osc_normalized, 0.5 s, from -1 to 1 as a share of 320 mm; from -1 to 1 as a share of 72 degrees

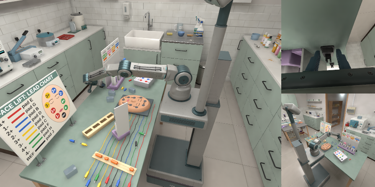R 750 -112 21, -4 -72 -69, 100 -6 0, 40. Base. Camera 61 1022 831, 22 -78 -58, -96 -27 -1

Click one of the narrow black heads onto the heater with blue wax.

[0.000, 0.000, -0.002, 0.000, 0.000, 0.000, 1.00, 0.000, 0.000, 0.000]
